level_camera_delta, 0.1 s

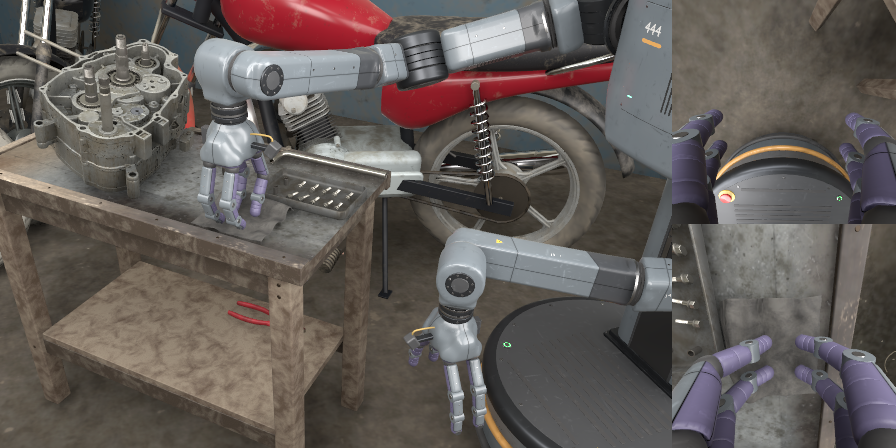R -167 570 981, 0 100 0, -43 0 -90, 29, tips 22 -24 176, 22 24 176, -22 23 176, -22 -24 176. L 220 872 857, 0 100 0, -33 0 94, 151, tips 22 88 176, 22 -88 176, -22 -88 176, -22 88 176. Camera 1248, 1 52 86, 100 -2 0

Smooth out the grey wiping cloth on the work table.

R479502511500500500503t500499500i500501500m500503500r500497500 L500500500
